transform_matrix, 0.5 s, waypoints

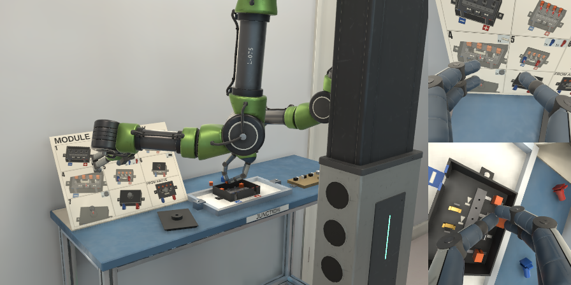R 499 -58 923, 23 47 -85, 80 40 44, 0, tips 0 -10 145, 12 2 144, -12 12 146. L 502 402 1059, 82 -3 -58, -3 -100 0, 50, tips 0 34 146, 12 -33 146, -12 -33 147. Base. Camera -689 899 1434, 78 -58 -24, -60 -80 0
right matrix: -0.551 0.801 0.234 0.499 0.785 0.402 0.472 -0.058 0.284 0.443 -0.850 0.923; gripper: 0.000; thumb: 0.000 -0.010 0.145; index: 0.012 0.002 0.144; middle: -0.012 0.012 0.146
left matrix: 0.577 -0.030 0.816 0.502 -0.015 -1.000 -0.026 0.402 0.816 0.003 -0.577 1.059; gripper: 0.050; thumb: 0.000 0.034 0.146; index: 0.012 -0.033 0.146; middle: -0.012 -0.033 0.147
base: 0.000 0.000 0.000

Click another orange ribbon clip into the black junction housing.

right matrix: -0.583 0.779 0.232 0.496 0.760 0.420 0.496 -0.060 0.289 0.465 -0.837 0.917; thumb: 0.000 -0.005 0.143; index: 0.012 0.002 0.143; middle: -0.012 0.003 0.143
left matrix: 0.577 -0.030 0.816 0.502 -0.016 -1.000 -0.025 0.402 0.816 0.002 -0.577 1.059; thumb: 0.000 0.035 0.146; index: 0.012 -0.032 0.147; middle: -0.012 -0.032 0.147
